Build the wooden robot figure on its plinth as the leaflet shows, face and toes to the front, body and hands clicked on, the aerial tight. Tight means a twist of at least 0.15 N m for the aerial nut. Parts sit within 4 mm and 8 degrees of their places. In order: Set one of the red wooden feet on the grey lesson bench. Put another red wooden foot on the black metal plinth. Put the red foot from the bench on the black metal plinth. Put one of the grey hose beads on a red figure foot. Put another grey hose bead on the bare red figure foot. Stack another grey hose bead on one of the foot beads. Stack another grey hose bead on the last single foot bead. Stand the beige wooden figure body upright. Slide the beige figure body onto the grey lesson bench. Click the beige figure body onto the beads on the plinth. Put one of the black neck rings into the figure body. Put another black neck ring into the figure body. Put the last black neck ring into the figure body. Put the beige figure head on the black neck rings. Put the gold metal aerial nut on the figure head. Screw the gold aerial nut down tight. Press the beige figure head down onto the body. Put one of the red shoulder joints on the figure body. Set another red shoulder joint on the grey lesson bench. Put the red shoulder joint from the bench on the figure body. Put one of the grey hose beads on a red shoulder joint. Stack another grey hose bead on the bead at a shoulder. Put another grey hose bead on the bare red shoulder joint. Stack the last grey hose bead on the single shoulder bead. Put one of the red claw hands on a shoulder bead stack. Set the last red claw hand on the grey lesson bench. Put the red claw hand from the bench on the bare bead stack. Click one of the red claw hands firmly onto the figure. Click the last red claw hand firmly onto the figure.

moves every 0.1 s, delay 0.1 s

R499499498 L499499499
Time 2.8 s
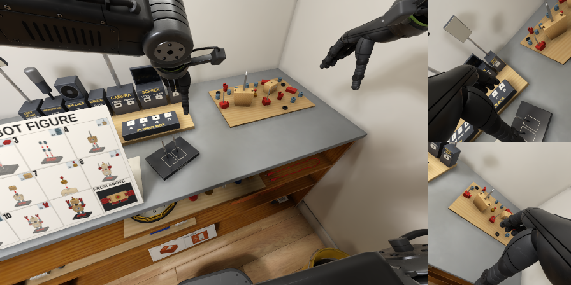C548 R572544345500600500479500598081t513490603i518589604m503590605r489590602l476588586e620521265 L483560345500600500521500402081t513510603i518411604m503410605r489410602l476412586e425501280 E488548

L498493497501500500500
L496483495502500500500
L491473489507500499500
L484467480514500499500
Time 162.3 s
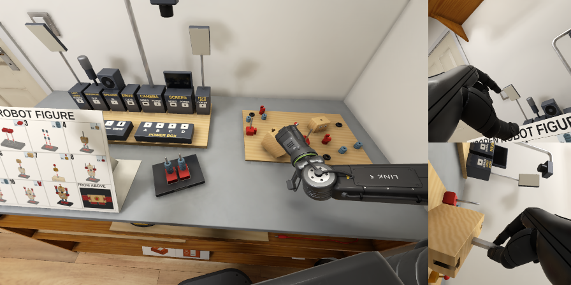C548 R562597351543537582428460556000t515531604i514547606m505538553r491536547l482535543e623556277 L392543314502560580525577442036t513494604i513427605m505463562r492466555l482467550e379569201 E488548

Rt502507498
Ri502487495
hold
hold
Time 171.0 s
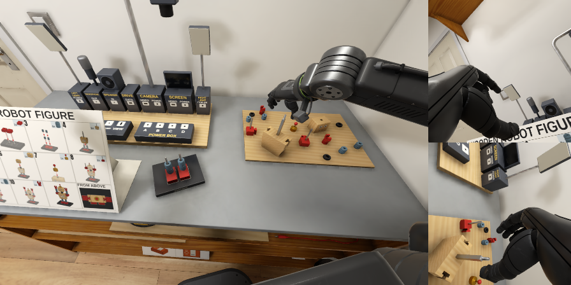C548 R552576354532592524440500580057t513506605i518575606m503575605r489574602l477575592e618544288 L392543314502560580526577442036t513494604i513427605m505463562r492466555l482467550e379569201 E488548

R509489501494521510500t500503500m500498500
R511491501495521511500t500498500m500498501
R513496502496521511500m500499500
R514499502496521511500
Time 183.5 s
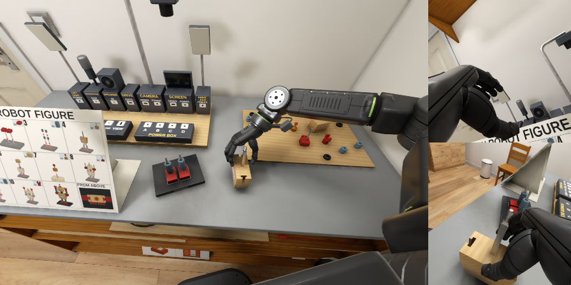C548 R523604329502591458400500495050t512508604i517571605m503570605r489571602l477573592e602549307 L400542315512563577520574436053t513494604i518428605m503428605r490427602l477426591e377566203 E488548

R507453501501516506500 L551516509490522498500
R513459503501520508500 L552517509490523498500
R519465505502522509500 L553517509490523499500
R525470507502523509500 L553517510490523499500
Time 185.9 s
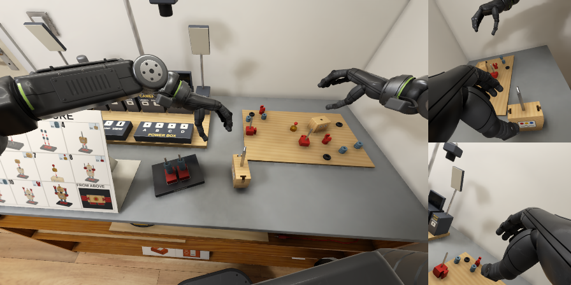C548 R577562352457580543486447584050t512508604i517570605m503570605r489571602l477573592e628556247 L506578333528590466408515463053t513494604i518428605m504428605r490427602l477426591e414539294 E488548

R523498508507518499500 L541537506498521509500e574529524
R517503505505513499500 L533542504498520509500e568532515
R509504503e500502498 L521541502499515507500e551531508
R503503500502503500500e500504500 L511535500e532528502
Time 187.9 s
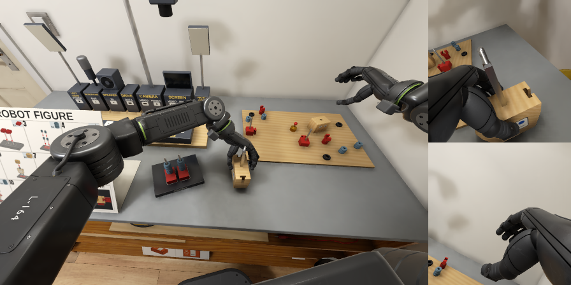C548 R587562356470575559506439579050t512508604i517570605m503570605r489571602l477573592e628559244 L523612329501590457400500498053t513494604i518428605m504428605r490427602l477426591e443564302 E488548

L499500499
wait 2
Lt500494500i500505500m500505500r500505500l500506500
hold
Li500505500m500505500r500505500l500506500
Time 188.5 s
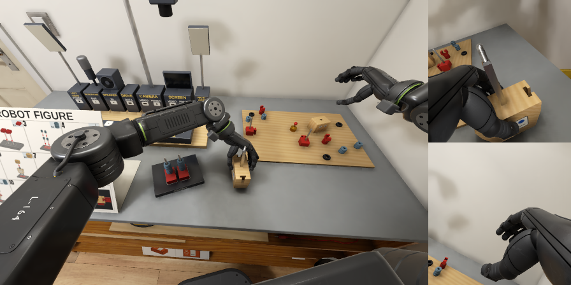C548 R587562356470575559506439579050t512508604i517570605m503570605r489571602l477573592e628559244 L523612329501590457400500497048t513491604i518431605m504430605r490430602l477430592e443564302 E488548

Lt499500500i500505500m500505500r500505500l500506500
Li500505500m500505500r500505500l500506500
Li500505500m500505500r500505500l500506500
Li500500499m500505500r500505500l500500501
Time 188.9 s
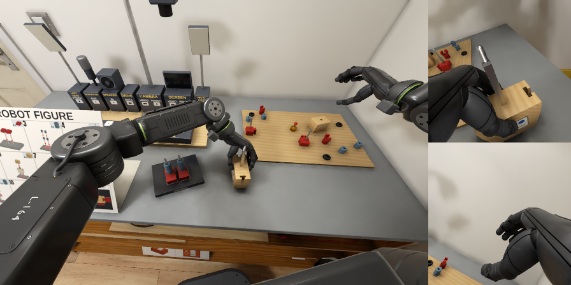C548 R587562356470575559506439579050t512508604i517570605m503570605r489571602l477573592e628559244 L523612329501590457400500497042t513491604i518436606m504436605r490436602l477437591e443564302 E488548

Lt500492499i500504499m500502499r500506500l500501500
Lt502474495i500512497m500505498r500503499l500501500
Lt504459487i499520495m500509497r500505499
L499494499t504456483i499522493m500511496r500507498l500503500
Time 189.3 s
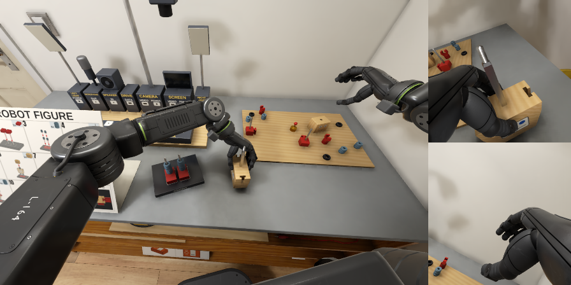C548 R587562356470575559506439579050t512508604i517570605m503570605r489571602l477573592e628559244 L523612329501590457400500498039t513489604i518438605m503438605r489438602l477438592e443564302 E488548

L499485499t504456483i499524493m500513496
L497476502500497500500t503457483i500525492
L494470505500492500500i500526492m501513496l501503500
L489469510500486500500t501457482
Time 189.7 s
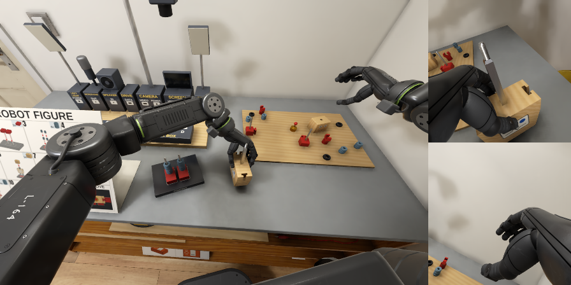C548 R587562356470575559506439579050t512508604i517570605m503570605r489571602l477573592e628559243 L523608330502590457400500496038t515488604i517437605m503438605r489439602l476440592e442562302 E488548

L485471513500481500500
L481476517500477500500e472480497
L479480519500475500500
L478484520500475500500
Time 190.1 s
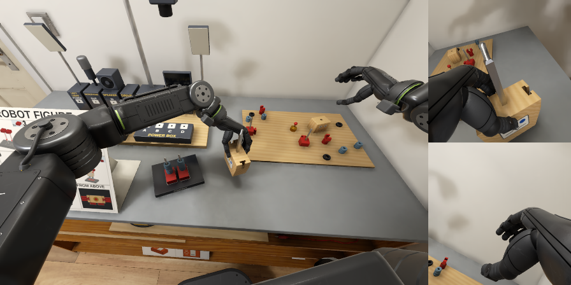C548 R587561356470575559506439579050t512508604i517570605m503570605r489571602l477573592e628559243 L519599335510591459403500474037t515488604i517438605m503438605r489439602l477440592e435557302 E488548

L477486521500475499500
L476488521500476500500
L475488520500475500500t500457482r501506499
L474487518500475500500
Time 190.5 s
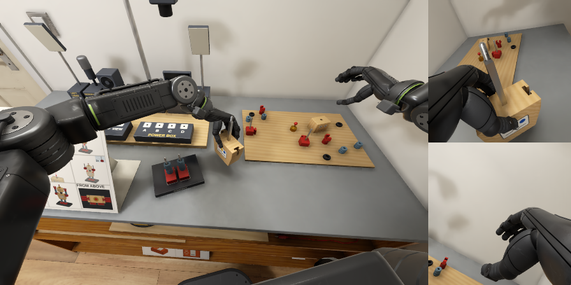C548 R587561356470575559506439579050t512508604i517570605m503570605r489571602l477573592e628559243 L512595342522591463414500448037t515488604i517438605m503438605r489439602l477440592e425551300 E488548

L473487516500475500500e478476490
L472487514500475500500
L470486511500475500500
L469486508500475500500
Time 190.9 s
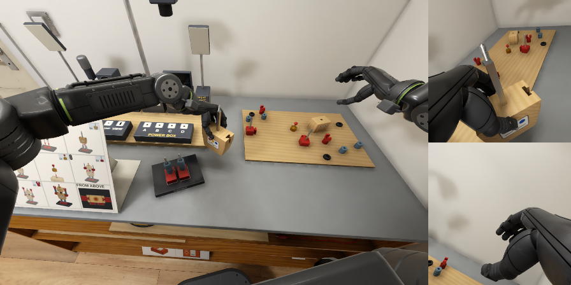C548 R587561356470575559506439579050t512508604i517570605m503570605r489571602l477573592e628558243 L504591348531590471433499426037t514488604i517438605m503438605r489439602l477440592e418544297 E488548

L468486504500476500500t499457482
L468486500500476500500
L468486496500476500500
L469486491500475500500e488457477
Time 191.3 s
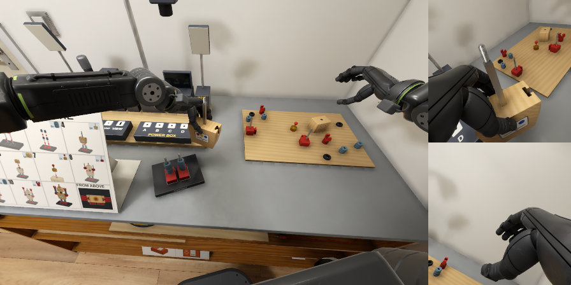C548 R587561356470575559506439579050t512508604i517570605m503570605r489571602l477573592e628558243 L493587350538590481456500410038t512488604i517438605m503438605r489439602l477440592e410534291 E488548

L469487488500475500500
L470487485500475500500
L470488483500475500500
L471488482500475500500
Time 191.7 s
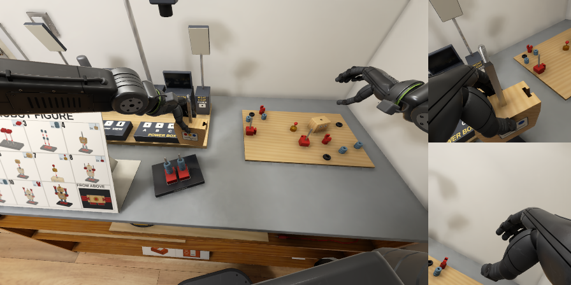C548 R587561356470575559506439579050t512508604i517570605m503570605r489571602l477573592e628559244 L483583348542590493483500401038t512488604i517438605m503438605r489439602l477439592e406521283 E488548

L471489482500475500500
L472490482499475500500
L472492482499475500500
L476497484500478500500i500524492r501507498l500502500e491495487
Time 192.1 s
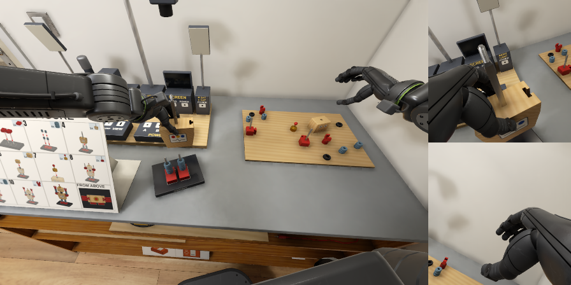C548 R588561356470575559506439579050t512508604i517570605m503570605r489571602l477573592e628559244 L474580342543590505512500401038t512489604i517438605m503438605r489439602l477439592e401515275 E488548

L481503488500483501500
L488506492500489501500
L493505495
hold
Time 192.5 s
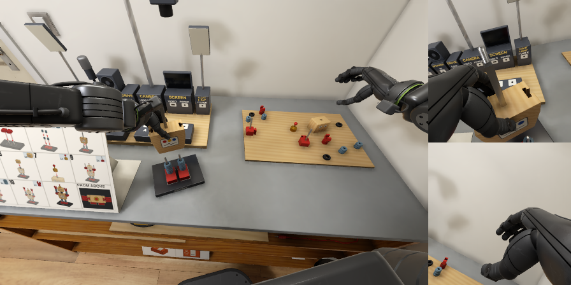C548 R588562356470575559506439579050t512508604i517570605m503570605r489571602l477573592e628559244 L468581339541590513530500405038t511488604i516438605m503438605r489438602l476439592e398514272 E488548

hold
hold
hold
L502499492500501499500
L503499485500502499500
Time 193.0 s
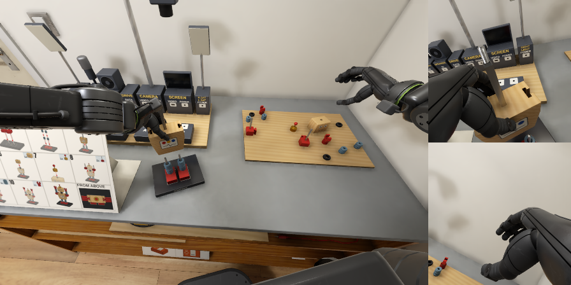C548 R588562356470575559506439579050t512508604i517570605m503570605r489571602l477573592e628559244 L468581339540591513531500405038t511488604i516438605m503438605r489438602l476439592e398515272 E488548

L504501480500503498500t503456482i501524492m501512497l500503500
L504502480501504498500
L503505485
L501507492
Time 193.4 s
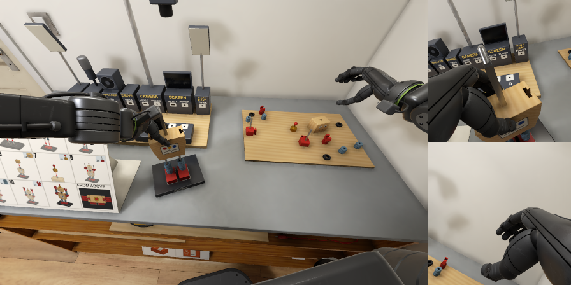C548 R588562356470575559506439579050t512508604i517570605m503570605r489571602l477573592e628559244 L470582333542590512528500404038t511489604i518438605m503438605r490438602l476439592e396516270 E488548

L500508497
L499508498
L499508498e502503504
L499508498
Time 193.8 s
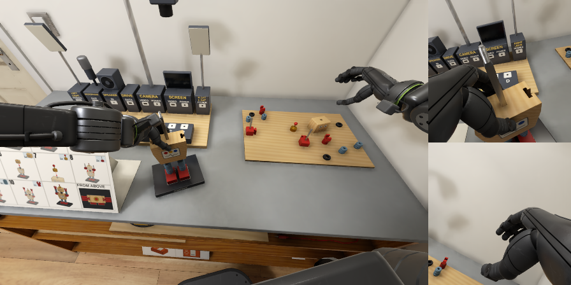C548 R588562356470575559506439579050t512508604i517570605m503570605r489571602l477573592e628559244 L470585332543590512527500404038t511489604i519438605m504438605r490438602l476439592e395518271 E488548

L500510499
L500511499
L500513499
L499514498
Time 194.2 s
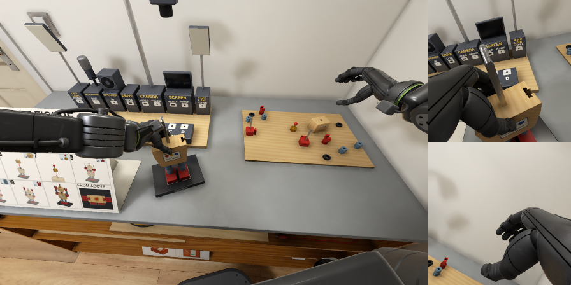C548 R588562356470575559506439579050t512508604i517570605m503570605r489571602l477573592e628559244 L470589332543590512527500404038t512489604i519438605m504438605r490438602l476439592e395519272 E488548

L499512498
L499509499
L500507499t504456482r500506499
L500507499
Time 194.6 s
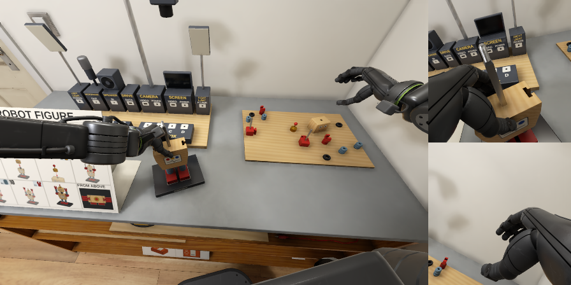C548 R588562356470575559506439579050t512508604i517570605m503570605r489571602l477573592e628559244 L470592332543589512527500404038t512488604i519438605m504438605r490438602l477439592e395522274 E488548

L500507499
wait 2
L501503499
L501501499
L501498499
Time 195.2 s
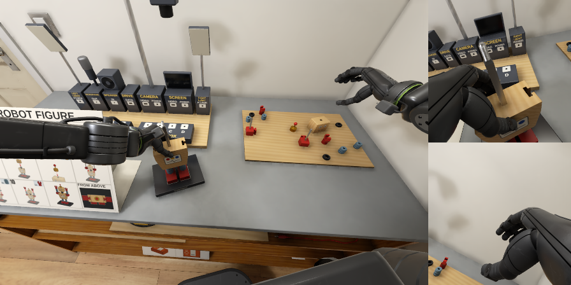C548 R588562356470575559506439579050t512508604i517570605m503570605r489571602l477573592e628559244 L470592333543589512527500404038t513488604i519438605m504438605r489438602l477439592e395523275 E488548

L501496499
Le502495499
hold
hold
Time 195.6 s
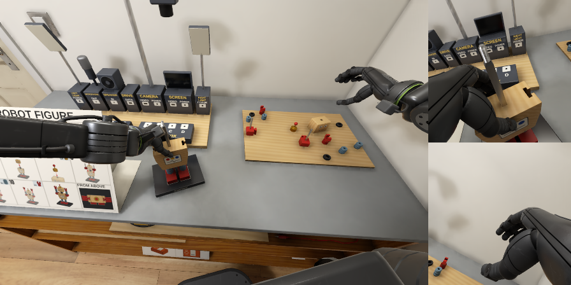C548 R588561356470575559506439579050t512508604i517570605m503570605r489571602l477573592e628558244 L470592332543590512527500404038t512488604i519438605m504438605r489438602l476439592e395522274 E488548

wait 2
Ri500501500m500499500
Rt500496501i499505501m500490496r501494499l501498500
Rt500489500i497512500m501475484r501477491l502485499 Lr501507498l501504499
Rt500484499i496515498m502470468r502464471l505465486
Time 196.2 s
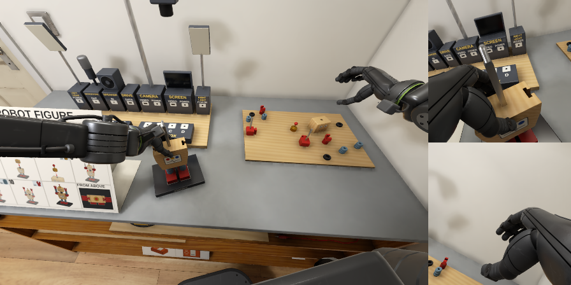C548 R588561356470575559506439579050t512507605i517572606m503567604r489570602l477572592e628559244 L470592332543590512527500404038t512488604i519438605m503438606r489438602l476439592e396521274 E488548

Rt500486498i496512497m502478466r502471459l505463467
Ri498507498m501491478l503479464
Rl500496474
Rm500500495r500500496l500500490
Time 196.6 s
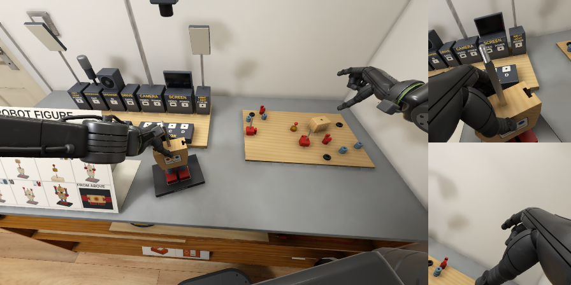C548 R588561356470575559506439579059t512491603i513588604m505537568r492533562l482531562e628559244 L470592332543589512527500404038t512488604i519438605m504438606r490438602l477439592e396521274 E488548

Rm500500496r500501496l501501495
hold
Rr500500498l500500499
Rr500500499l500500499
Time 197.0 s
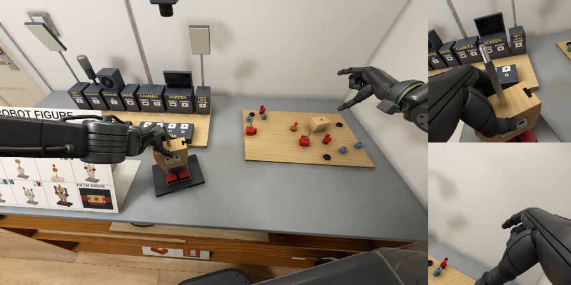C548 R588561356470575559506439579060t512490603i513589603m505536563r492534556l482533550e628559244 L470592332543589512527500404038t512488604i519438605m504438606r490438602l477439592e396522274 E488548

hold
Rt500510502i500489502 Lt502473494i499514497m500507498r500503499l501502500
Rt500516502i500483502 Lt500497500i500501500m500501500r500501500l500501500
Rt500515501i500484501 Lt500501500i500499500m500499500r500499500l500499500
Rt500511500i500488500 Lt500501500i500499500m500498500r500498500l500498500
Rt500510500i500490500 Lt501501500i500498500m500498500r500498500l500497500
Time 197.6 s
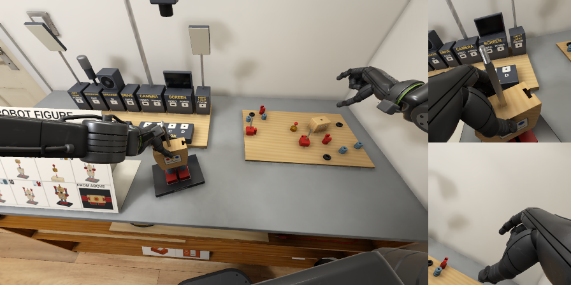C548 R588561356470575559506439579039t512503605i513573605m505536563r492534556l482533550e628559244 L470591332543589512527500404041t512491605i518437605m503437606r489437602l476438592e396521274 E488548

Rt500506500i500495500 Lt501502500i500498500m500498500r500497500l500497500
Rt500504500i500496500 Lt501505500i500492500m500493500r500493500l500492500
Rt500503500 Lt500503500r500494500l501494500
Rt500503500 Lt500500499i500496500m500496500
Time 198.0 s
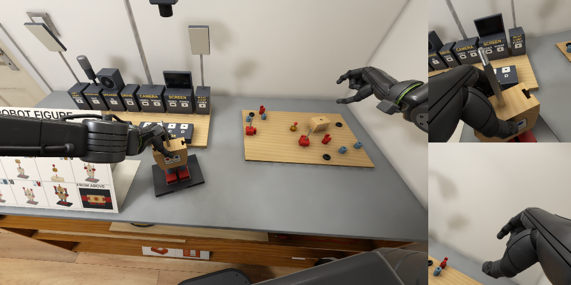C548 R588561356470575559506439579026t512512605i513565605m505536563r492534556l482533550e628559244 L470591332543589512527500404047t512493604i518433606m503433606r489433602l477433592e395521274 E488548

Rt501508499i501491499m500500499 Lt500498500i499500500l500498500
Rt500501500i500499500m500501500 Lt500498500
hold
R501503498499501500500 L499496498t500499500m500501499
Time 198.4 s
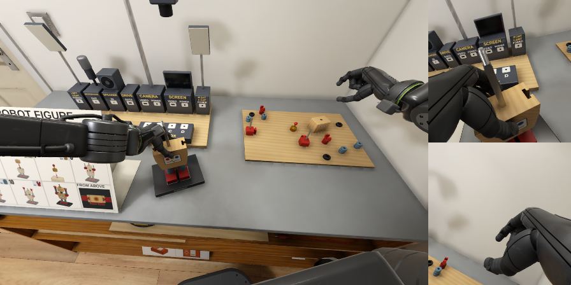C548 R588561356470575559506439579018t513518604i513559605m505536562r492534556l482533550e628559244 L470591332543589512527500404051t512493604i518429606m503429606r489429602l477428592e395521274 E488548

R505511497496501500500t500499500 L499489498t500499500
R510523495492501501500 L499478498
R517535494487501502500m500499500 L499464499e502477485
R522545492484502503500 L496453498501500501500e501472478
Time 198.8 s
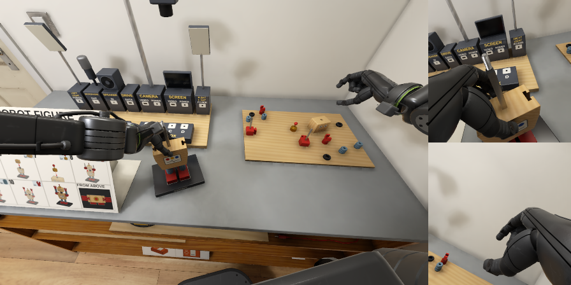C548 R589565356470577557507442581022t513515605i513563605m505537563r492534556l482533550e628558243 L470588332543589512527500404050t513492604i517429606m503430605r489429602l477428592e395520272 E488548

R525551491482503504500 L491443497504499502500e498470470
R526555491481503505500 L483439494508499503500e492475463
R526555491480503505500e500496502 L472441490512498505500e484483455
R525556491480503505500e501497506 L461449487516497507500e476497451
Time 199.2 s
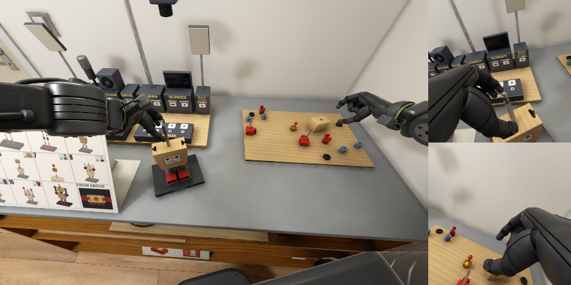C548 R597581353467585542511459591021t513515605i513563605m505536563r492534556l482533550e628556241 L467571332541590516528504404050t513492604i517429606m503430605r489429602l477428592e394510263 E488548

R526555490481503504500e501499509 L450461485517497508500e466519450
R526555491481503504500e501498511 L443471483518496508500e460536448
R525553491482504505500e501499514 L438479482518496509500e459553449
R522548492484503505500 L435483482518496509500
